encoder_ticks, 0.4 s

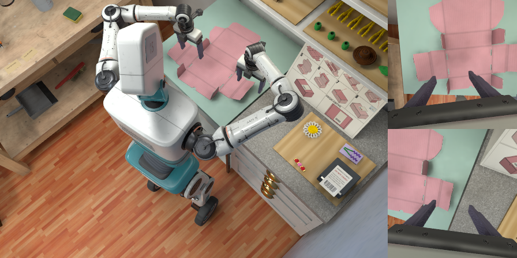R joints 116 36 -119 101 -70 72 -122, 463 -165 123, 0 4 -100, -2 -100 -4, 100. L joints 96 40 -93 100 -84 88 -121, 469 165 125, 0 -4 -100, -1 -100 4, 99. Torso joints 398. Base. Camera -258 -545 1530, 26 30 -92, 58 -81 -10
3371,2455,690,3198,1253,2866,657,100,3146,2500,991,3182,1093,3055,672,99,398,0,0,2048

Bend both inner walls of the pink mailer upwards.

3293,2479,690,3197,1239,2740,654,100,3094,2646,1025,3126,1137,3010,446,99,400,0,0,2048
